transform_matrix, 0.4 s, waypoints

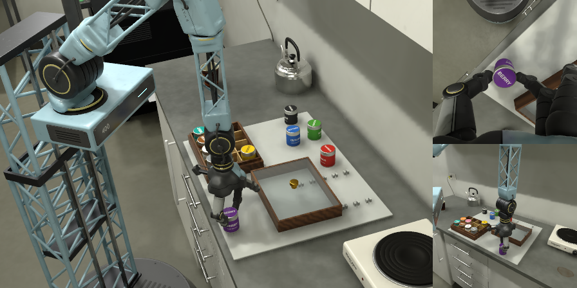R 497 13 77, 0 3 -100, 10 99 3, 44, tips 0 -36 175, 30 118 163, 0 31 178, -30 118 163. Base. Camera 1079 -1110 1204, -39 72 -57, 91 41 -10
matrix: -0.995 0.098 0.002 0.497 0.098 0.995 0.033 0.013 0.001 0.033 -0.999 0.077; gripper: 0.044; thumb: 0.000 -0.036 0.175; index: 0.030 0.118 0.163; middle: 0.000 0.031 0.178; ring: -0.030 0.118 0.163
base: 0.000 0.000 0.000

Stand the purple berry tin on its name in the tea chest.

matrix: -0.995 0.098 0.002 0.491 0.098 0.995 0.034 0.025 0.002 0.033 -0.999 0.135; gripper: 0.029; thumb: 0.000 -0.021 0.171; index: 0.030 0.105 0.171; middle: 0.000 0.010 0.171; ring: -0.030 0.105 0.171
